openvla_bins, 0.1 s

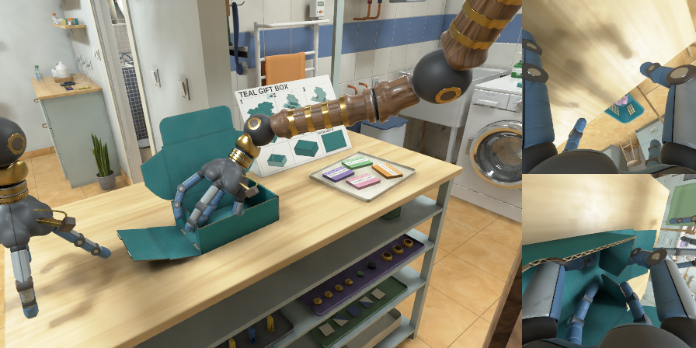R -162 122 842, -56 83 -5, -83 -56 7, 68, tips 0 -44 178, 44 0 179, 0 44 179, -44 0 179. L -455 207 661, -7 93 37, 58 34 -74, 150, tips 0 85 179, 143 0 160, 0 -85 179, -146 0 157. Base. Camera 1377, -4 -90 -44

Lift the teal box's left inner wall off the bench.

128 128 128 128 128 128 99 128 128 128 128 128 128 128 128 128 128 128 128 130 129 129 128 128 128 196 128 128 128 128 128 128 128 128 128 128 128 128 128 128 128
